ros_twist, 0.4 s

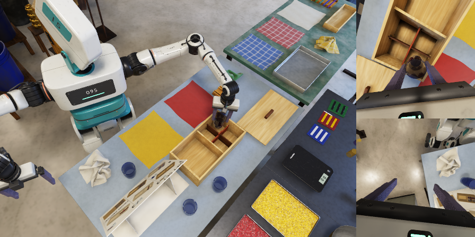R 420 -336 244, 0 0 -100, 0 100 0, 128. L 375 585 124, 0 0 -100, -56 -83 0, 65. Base. Camera 899 41 1211, -48 25 -84, 42 91 4

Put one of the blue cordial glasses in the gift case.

right_twist: {linear: {x: 0.000, y: 0.000, z: 0.000}, angular: {x: 0.00, y: 0.00, z: 0.00}}
right_gripper: {position: 0.128}
left_twist: {linear: {x: -0.001, y: 0.000, z: -0.026}, angular: {x: 0.00, y: 0.00, z: 0.00}}
left_gripper: {position: 0.061}
cmd_vel: {linear: {x: 0.000, y: 0.000}, angular: {z: 0.000}}
